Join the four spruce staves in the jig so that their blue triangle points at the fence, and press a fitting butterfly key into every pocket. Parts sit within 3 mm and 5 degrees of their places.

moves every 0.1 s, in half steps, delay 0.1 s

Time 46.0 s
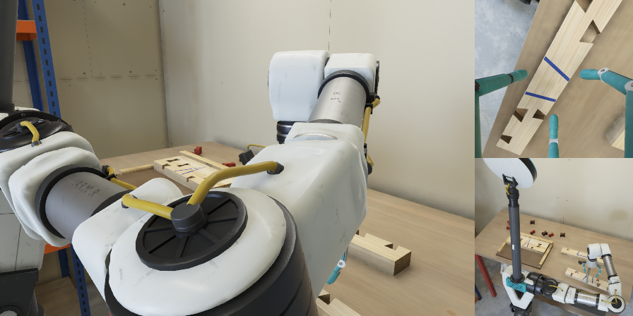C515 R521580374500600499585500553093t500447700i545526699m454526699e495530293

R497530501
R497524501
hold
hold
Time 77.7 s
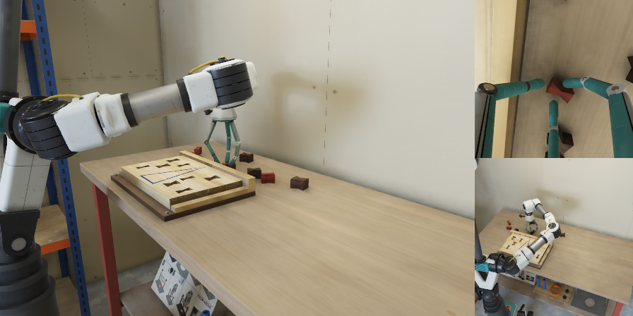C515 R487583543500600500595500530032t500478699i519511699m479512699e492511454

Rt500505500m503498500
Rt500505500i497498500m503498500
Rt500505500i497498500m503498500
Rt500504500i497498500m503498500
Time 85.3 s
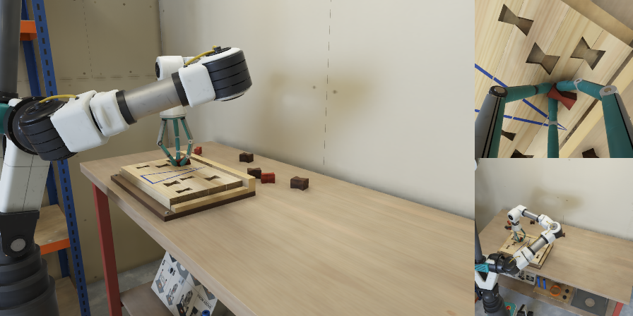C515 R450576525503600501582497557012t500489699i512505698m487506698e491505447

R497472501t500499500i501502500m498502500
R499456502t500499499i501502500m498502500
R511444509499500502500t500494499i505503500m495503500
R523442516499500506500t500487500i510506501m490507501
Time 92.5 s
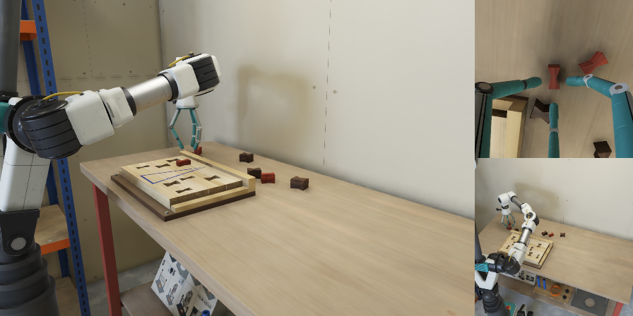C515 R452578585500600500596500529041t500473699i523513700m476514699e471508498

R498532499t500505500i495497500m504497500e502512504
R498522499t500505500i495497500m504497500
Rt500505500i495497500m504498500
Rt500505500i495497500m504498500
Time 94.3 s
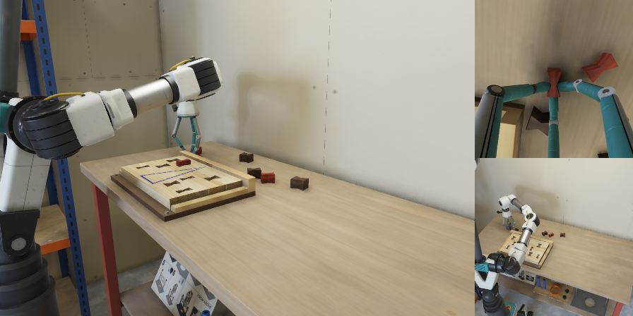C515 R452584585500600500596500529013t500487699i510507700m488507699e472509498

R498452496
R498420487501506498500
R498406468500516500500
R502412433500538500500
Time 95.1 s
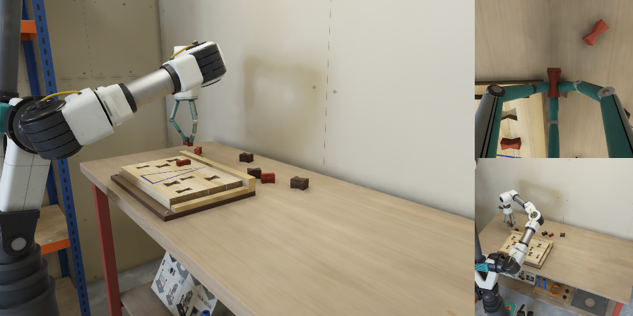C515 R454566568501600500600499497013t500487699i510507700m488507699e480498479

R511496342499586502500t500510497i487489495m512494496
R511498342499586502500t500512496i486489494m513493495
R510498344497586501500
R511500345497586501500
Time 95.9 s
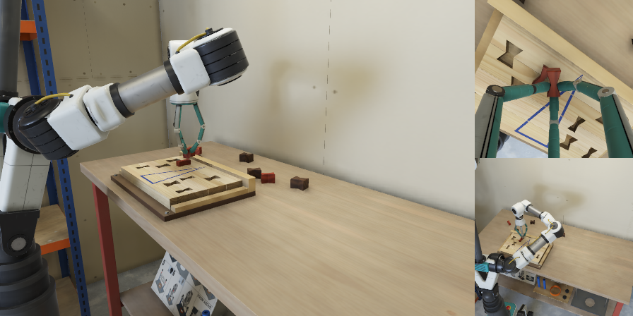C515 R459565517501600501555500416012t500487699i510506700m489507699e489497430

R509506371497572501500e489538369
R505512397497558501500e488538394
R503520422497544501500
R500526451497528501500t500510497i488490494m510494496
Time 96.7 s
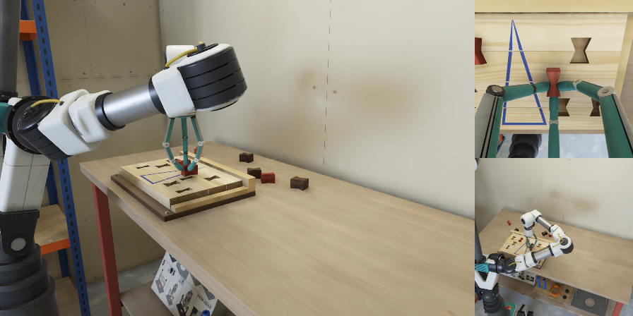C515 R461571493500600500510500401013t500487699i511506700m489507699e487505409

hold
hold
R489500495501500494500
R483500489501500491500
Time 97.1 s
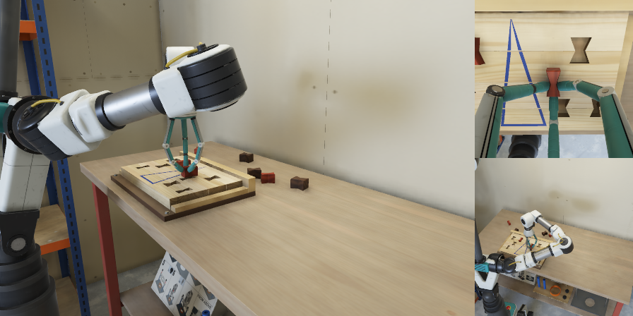C515 R461571493500600500510500401013t500487700i510506700m488506699e487505409

R483502489501500491500
R487502494
R494504499
R496506500
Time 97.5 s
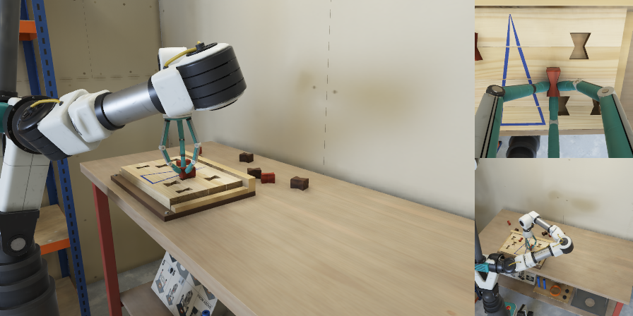C515 R459572491504600500510500401013t500487700i510506700m488506699e487504409

R496510500
R496512500
R497510501
hold
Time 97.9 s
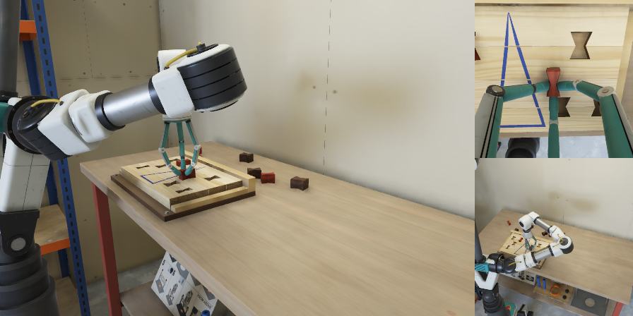C515 R459574491504600500510499401013t500487700i510506700m488506699e487505409

hold
hold
R497502501
R497506501
R497510501
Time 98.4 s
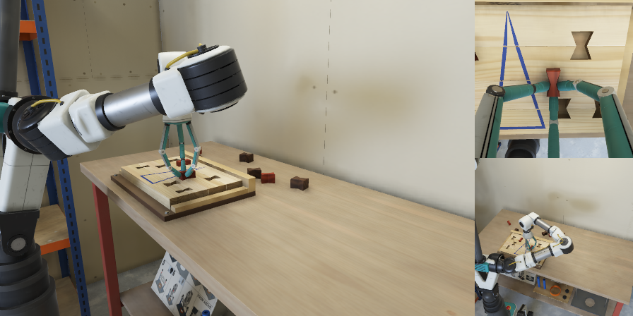C515 R459575491504600500510500401013t500487700i510506700m488506699e487505409

R497510501t501509497i489492495m506496498
hold
hold
Rt501510497i488491495m507495498
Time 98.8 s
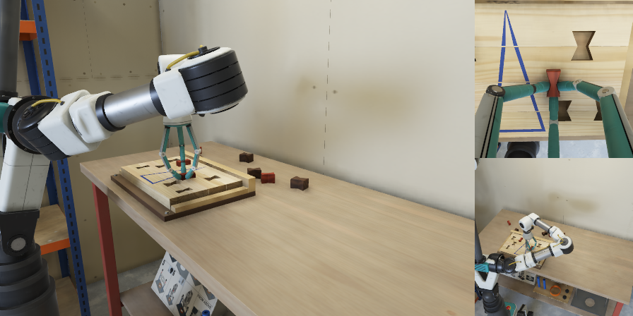C515 R459576491504600500510500401013t500487699i510506700m488507699e487506409

Rt501511497i487490495m509494497
Rt501512496i486489494m511493496
Rt501512496i485489493
Rt500506498i492494497m506496498
Rt500499500i500500501m499500500
R497496498i501500500m499501500
R497490498t500498500i501501500m498501500
R496478500t500498500i502501499m498501500
R497464501t500497500m497501500
R516458508500506500500t500492500i509505499m493504500e494488494
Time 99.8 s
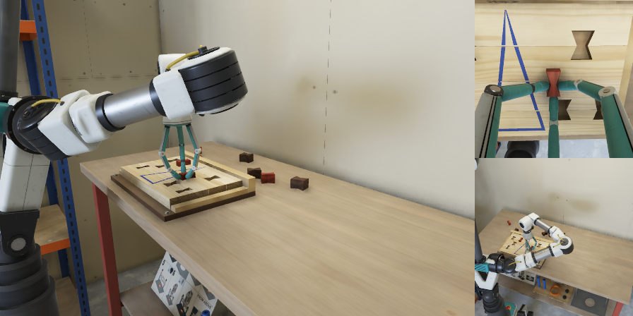C515 R459574491504600500510500401018t500484699i512507700m486508699e487505409

R549458519502514501500t500488500i513507500m489507500e495494497
R587468530501524503500t500487500i513507500m489507500e499498502
R619480543501532503500e504502512
R639490548501538503500e507500523
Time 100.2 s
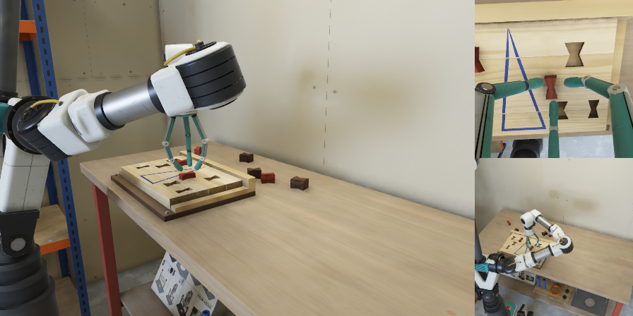C515 R468569494503600500502500400046t500470700i525514700m474515699e487504409

R647496551502540501500
R652498551500542500500
R651498553500542500500
R645500550500540500500
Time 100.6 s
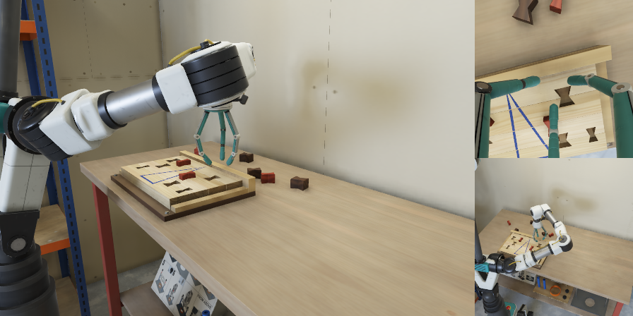C515 R491568503500600500480500402050t500468700i527515700m473516699e489504416

R633506547501536498500e513500560
R611514538501530498500e510500556
R584524531502524497500
R556532520502516497500
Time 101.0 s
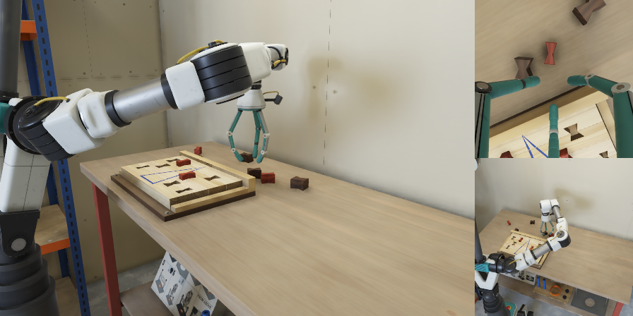C515 R512570510499600499461499408050t500468700i527515700m473516699e490503425

R529534511
R510526504
hold
hold
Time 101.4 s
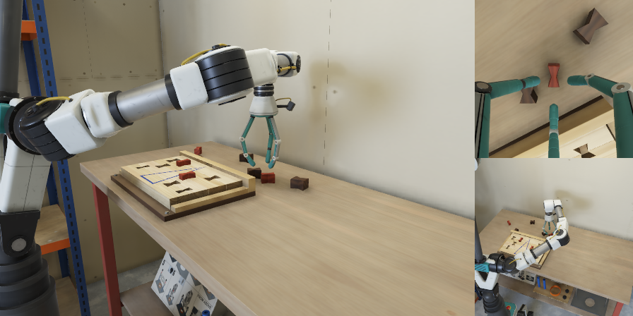C515 R518575512500600500456500410050t500468700i527515700m473516699e491505427

R497500501500500500500
hold
hold
R497510501t500503500i497499500m502499500
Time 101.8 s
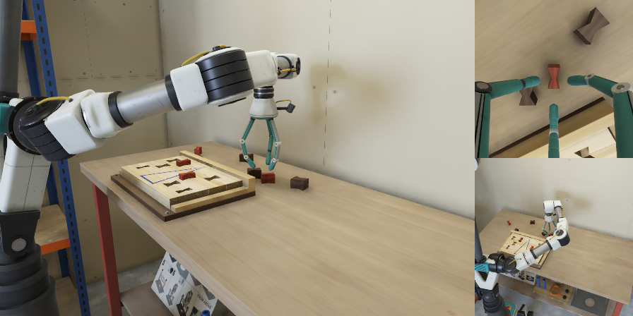C515 R518576512500600500456500410050t500468700i527515700m473516699e491505427

R496524500t500505500i495497500m504498500
R496534500500502500500t500505500
R496538500t500505500i495497500m504498500
R497530501t500505500i495497500m504498500
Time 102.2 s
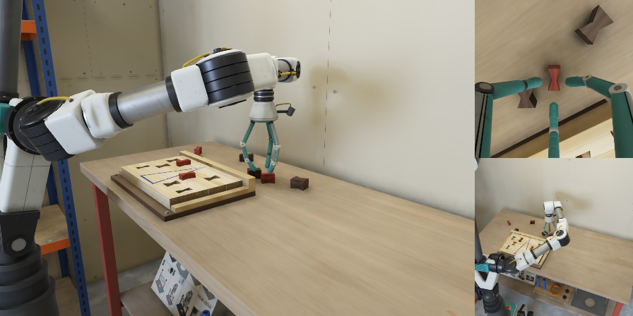C515 R518580512500600500456500410040t500473700i522513700m476514699e492507427

R497522501t500505500m504498500
Rt500505500i495497500m504498500
Rt500505500i495497500m504498500
Rt500505500m503498500
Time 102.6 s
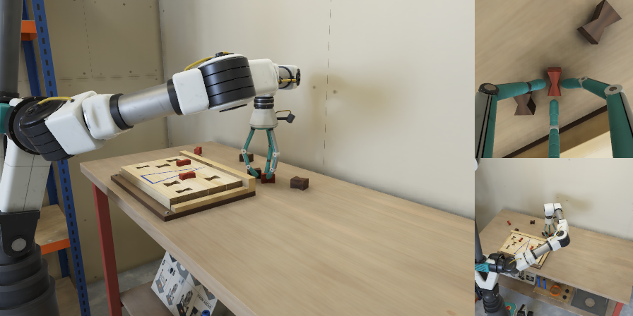C515 R518583513500600500456500410028t500480700i517510700m481511699e492508427

Rt500505500i495497500m503498500
Rt500505500i495497500m503498500
Rt500505500m503498500
Rt500501500i499500500m503498501
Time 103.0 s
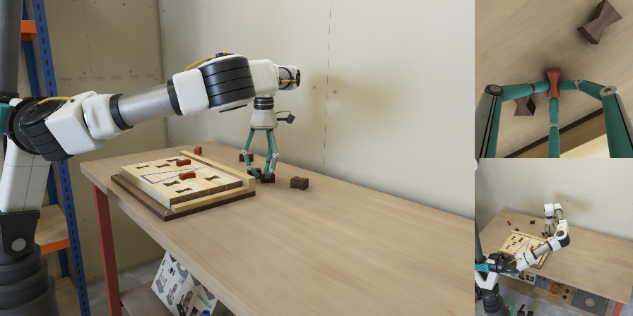C515 R518583513500600500456500410017t500486700i511507700m485509699e492508427

Rm503498501
Rm504498500
R497494501t500502499i497498499m502499499
R497476501t500507498i492495497m506496497
R495450497t500510497i488493495m509494496
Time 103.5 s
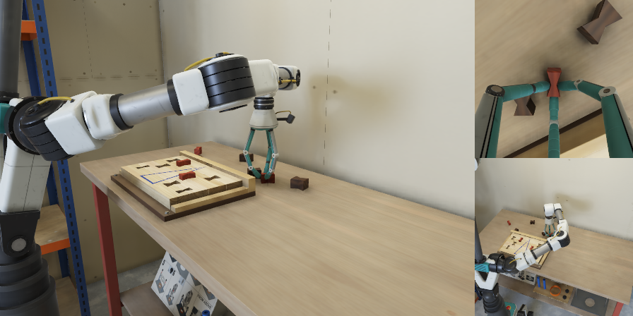C515 R518583513500600500456500410015t500486700i511507700m487508700e492508427

R485420491500496500500t500509497
R469402478500492500500i490493496e487468475
R438410452500482500500m509495497e483474445
R408432429500474500500t500507498i491492496
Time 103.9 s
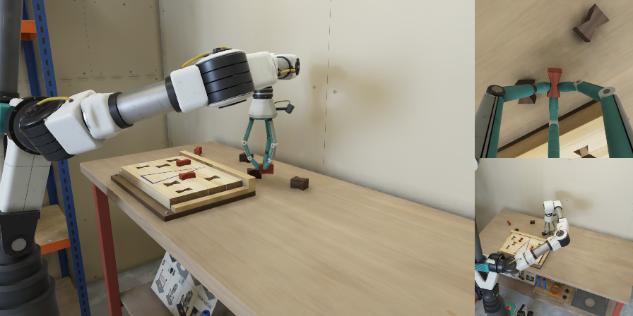C515 R516572511500600500458500409013t500488699i510507699m488507699e490504423

R384460410500468500500
R375480402500464500500t500508498i490492496m510495497
R370492399497462501500t500509497i488491495m511494496
R368496397497462501500t500511496i487490494m512493495e472540401
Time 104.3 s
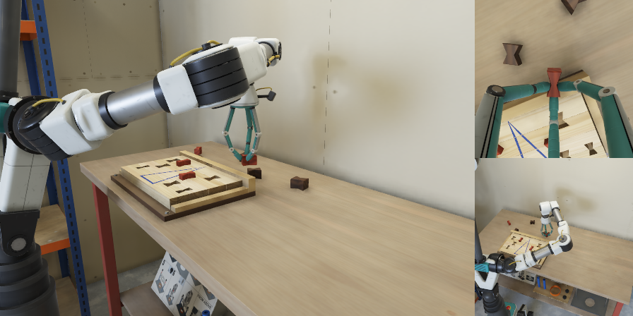C515 R499565497501600501474501403013t500487699i510507699m488507699e487507407

R368498397497462501500i486490494m513493495e468542403
R370498399499464502500
R377502405498466503500
R390504416498468503500
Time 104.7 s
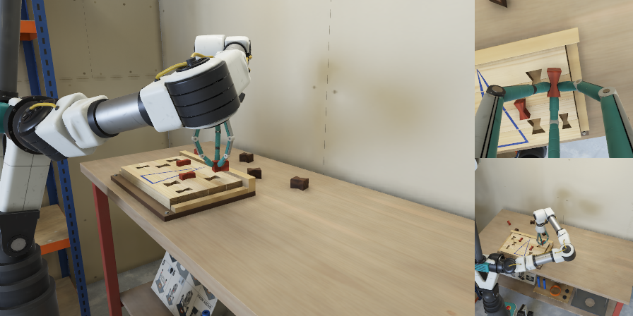C515 R478565480501600501494501400012t500488699i510507699m489507699e482513392

R409512430498474503500
R429518447499480502500
R454524464499488502500
R474526481t500507498i491492496m508495497
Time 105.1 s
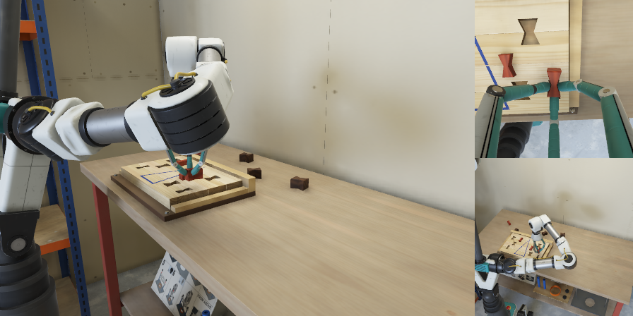C515 R465567469501600501509501400012t500488699i510507699m489507699e479520384

R487520494
Ri490492496
R497502501
hold
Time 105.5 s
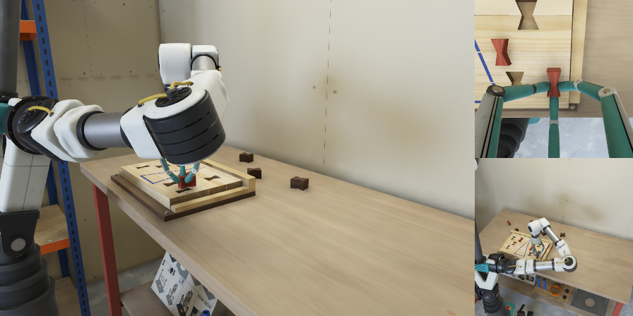C515 R463571467500600500510500401013t500487699i511506699m488507699e478521384

hold
hold
R489500495499498497500
R482502491499496494500
R480504490
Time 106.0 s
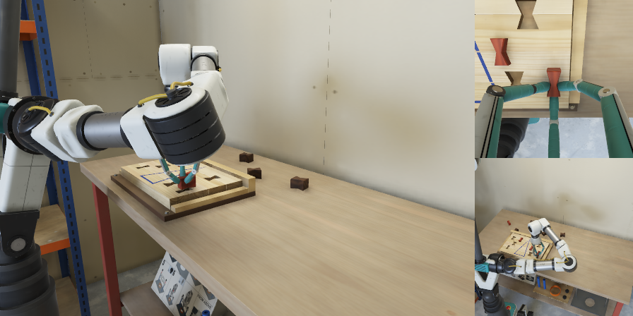C515 R462571467501600500511500401013t500487699i511506699m488507699e478521383

R487504494
R492504497
R496506500
R496508500
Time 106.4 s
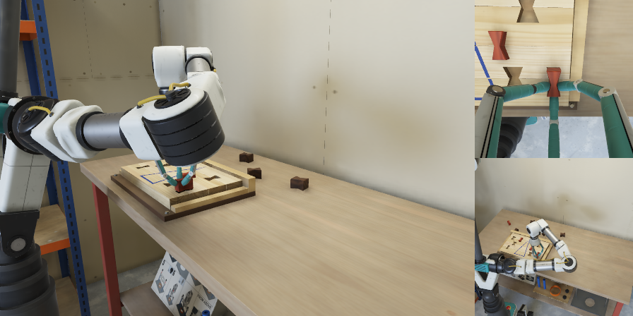C515 R461572466502600500512499401013t500487699i511506699m488507699e478522383

R497512501
hold
hold
hold
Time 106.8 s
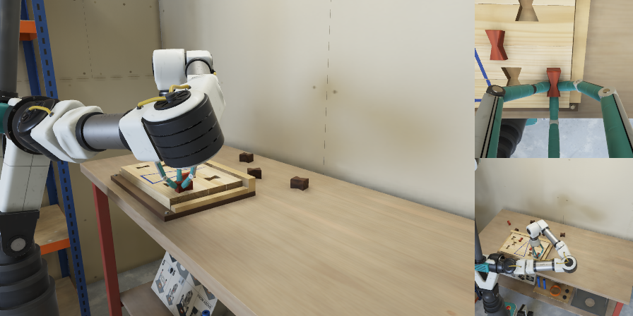C515 R461574466502600500512499401013t500487699i511506699m488507699e478522383

hold
R497506501
R497514501
R497518501m507495497
R497516501
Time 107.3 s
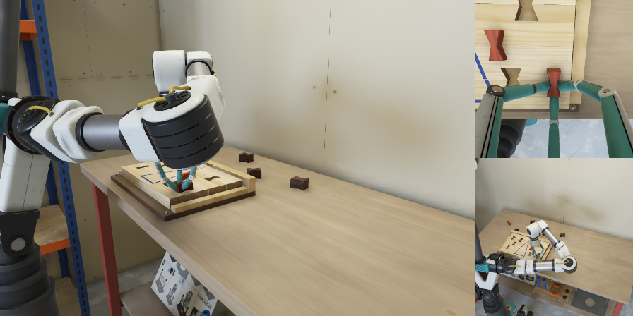C515 R461575466502600500512499401013t500487699i511506699m488507699e478523382

hold
Rt501509497i489492495m508495497
Rt501510497i488491495m509494497
Rt501511496i487490494m511493496
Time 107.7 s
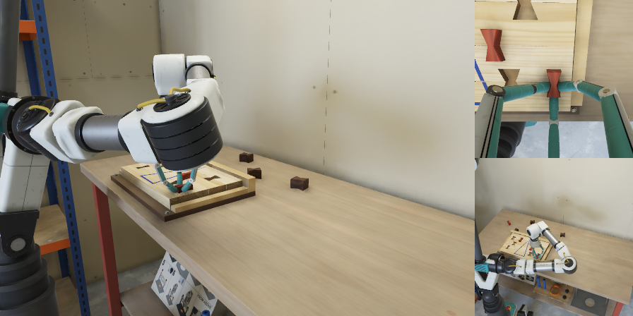C515 R461576466502600500512499401013t500487699i510507699m488507699e477523382

Rt501511496i486489494
Rt501511496
Rt500505498i493495497m506496498
R497498501t500500501i500500501m500500501
R497494501t500499500i501500500m499501500
R497488501t500498500i501501500m498501500
R498478499t500498499i502501499m498501499
R496464500t500498500i502501500m498501500
R515456507500508500500t500492500i508504500m493504500
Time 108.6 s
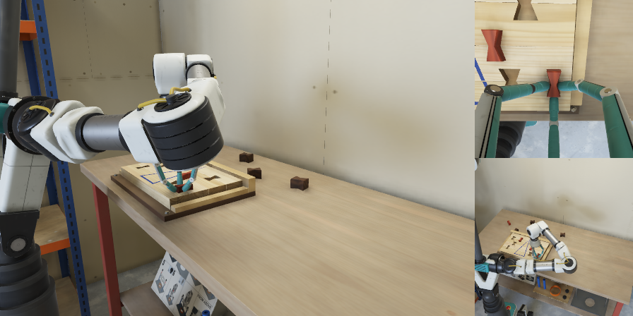C515 R461575466502600500512499401018t500485699i512508699m486508699e478523383

R546456521500522500500t500487501i512507501m488507501
R583466537501538503500t500486500i513507500m488507500e508478517
R613480549501554503500t500491500m493504500e514472527
R634488557502562501500
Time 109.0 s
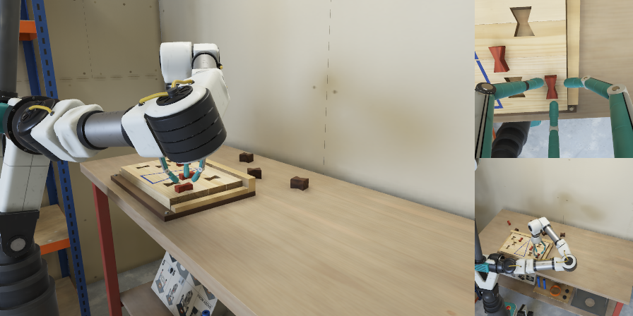C515 R469569470501600500499500400046t500471699i525515700m474515699e479519386

R644494560501568498500
R646498560501568498500
R647498563499568497500e526466561
R648498561499568497500e526464568
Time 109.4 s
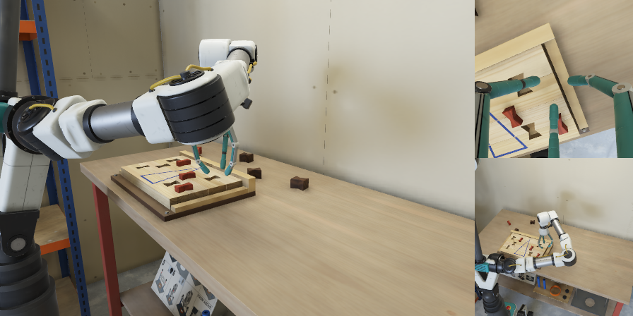C515 R492568479499600500463499407050t500469699i527516699m473516699e484513395

R647498563499570497500e527464578
R647498563501570498500e527470585
R647498563502570497500e527472594
R642502559502566497500
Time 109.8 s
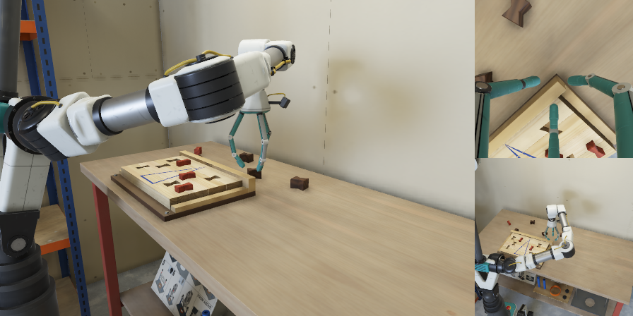C515 R515568489498600499431498427050t500469699i527516699m473516699e488507409

R631504555500560496500
R606514545499550497500
R579526535499538497500
R552532523500526496500
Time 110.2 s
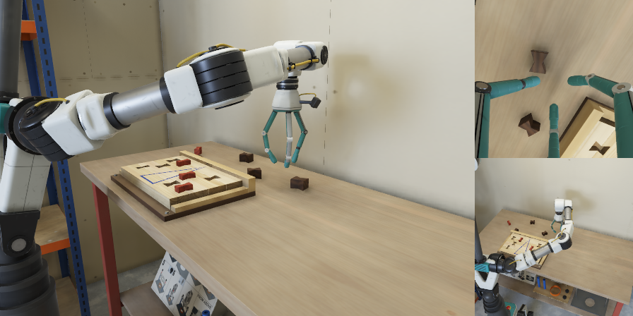C515 R536569498498600499412498453050t500469699i527516699m473516699e491506423

R528534512
R509526505
R501516503501502498500
R497506501
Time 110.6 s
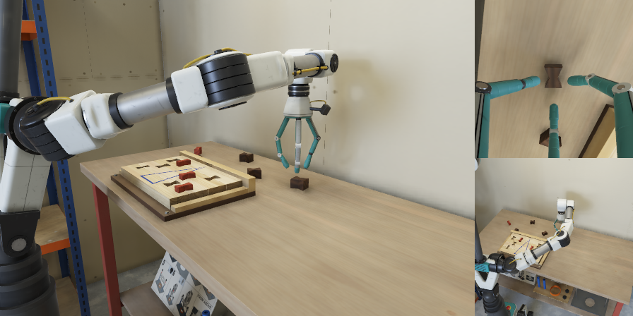C515 R541575500500600499408499461050t500469699i527516699m473516699e492507426

hold
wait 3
R496496500
R496494500
hold
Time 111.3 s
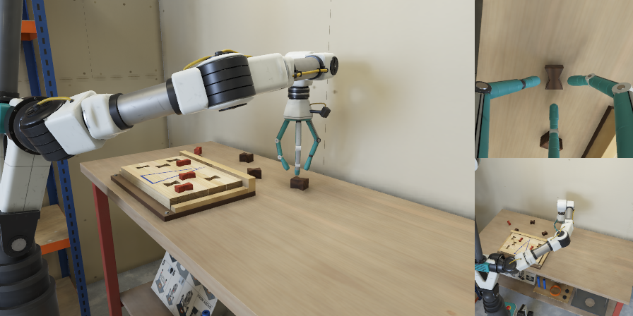C515 R541575500500600500408500461050t500469699i527516699m473516699e492508426

hold
hold
R496512500t500502500i498498500m502499500
R496526500t500504500i496497500m504498500
R497538498t500504500
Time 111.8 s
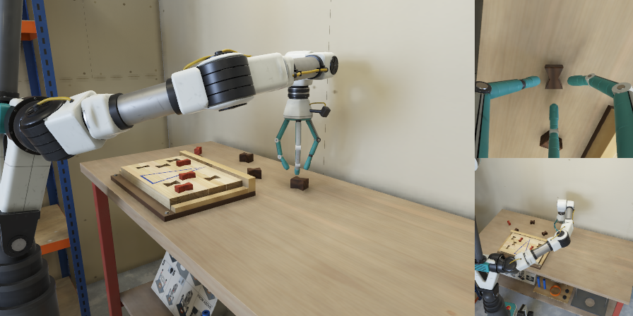C515 R541576500500600500408500461048t500469699i526515699m474515699e492508425

R498538499t500504500i496498500m504498500
R498532499t500504500i496498500m503498500
R497522501t500504500i496498500m503498500
Rt500504500i496498500m503498500
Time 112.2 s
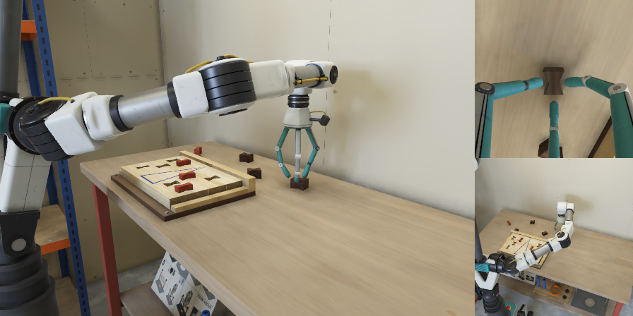C515 R541582500500600499408500461036t500475699i521512699m479513699e492510425

Rt500504500i496498500m503498500
Rt500504500i496498500m503498500
R496498500t500504500i496498500m503498500
Rt500504500i496498500m503498500
